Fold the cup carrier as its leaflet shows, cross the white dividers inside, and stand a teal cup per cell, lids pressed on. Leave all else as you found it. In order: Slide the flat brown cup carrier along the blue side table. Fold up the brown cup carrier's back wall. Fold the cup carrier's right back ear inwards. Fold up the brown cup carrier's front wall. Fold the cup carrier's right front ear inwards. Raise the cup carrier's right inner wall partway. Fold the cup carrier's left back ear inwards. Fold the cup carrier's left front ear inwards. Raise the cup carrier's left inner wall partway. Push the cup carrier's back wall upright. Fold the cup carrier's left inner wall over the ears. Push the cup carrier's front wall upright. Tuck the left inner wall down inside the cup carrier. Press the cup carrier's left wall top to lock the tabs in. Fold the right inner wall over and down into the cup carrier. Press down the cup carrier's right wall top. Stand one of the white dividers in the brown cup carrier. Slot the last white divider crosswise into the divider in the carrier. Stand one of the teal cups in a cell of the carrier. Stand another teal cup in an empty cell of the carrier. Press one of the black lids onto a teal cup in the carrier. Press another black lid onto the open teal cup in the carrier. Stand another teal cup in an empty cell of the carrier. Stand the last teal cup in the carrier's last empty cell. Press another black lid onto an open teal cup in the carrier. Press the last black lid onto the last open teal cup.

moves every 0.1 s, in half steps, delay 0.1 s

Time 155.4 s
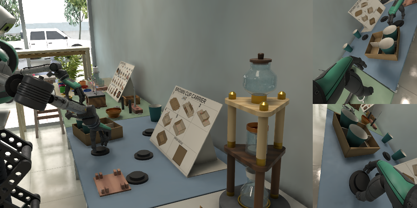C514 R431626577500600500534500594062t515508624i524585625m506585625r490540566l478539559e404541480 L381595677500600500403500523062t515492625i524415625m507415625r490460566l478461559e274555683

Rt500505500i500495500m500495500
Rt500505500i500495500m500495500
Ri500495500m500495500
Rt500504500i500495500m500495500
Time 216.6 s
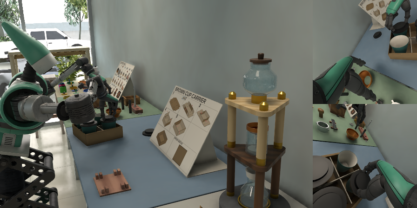C514 R434605627500600500547500588054t515512624i524580625m506581625r490543556l478542551e428566521 L412592701500600500403500526096t515509624i524398626m507397625r490460566l478461559e321588730

R500474500t500494500i500506500m500506500r500499501l500499501
R510458501t500493500i500508500m500508500r500499502
R553466505500496500500r500498506l501498505
R601486511500492500500r500499504l500499504e508500517
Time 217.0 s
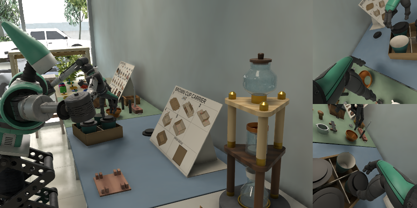C514 R439599628500600500546500589068t515505625i524588625m506588625r490542558l478541552e428564522 L412592701500600500403500526096t515509624i524398626m507397625r490460566l478461559e321588730

R624496515500490500500r500499503l501498506e512502527
R628496513500490500500r500498503e515502535
R626496513502490498500r500498503l501499504
R626498513502492498500r500499503l500500502
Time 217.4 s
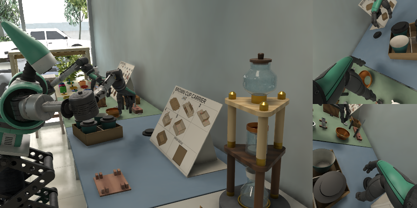C514 R463598630499600499540501592070t515504624i524589625m506589625r490540562l479539558e431565529 L412592701500600500403500526096t515509624i524398626m507397625r490460566l478461559e321587730

R615510512500492498500
R599526509500492498500r500501501
R559554507r500501501
R520574502r500501501e502526504
